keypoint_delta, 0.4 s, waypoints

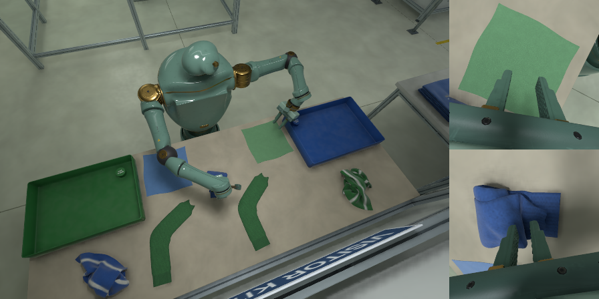R 7 1036 311, -7 95 29, 23 30 -93, 18. L 337 939 649, -36 90 -25, -57 0 82, 36. Base. Camera 1094, 4 89 46, 100 -4 0

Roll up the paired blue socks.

R490461538505514484520505422 L500500500 B500500500
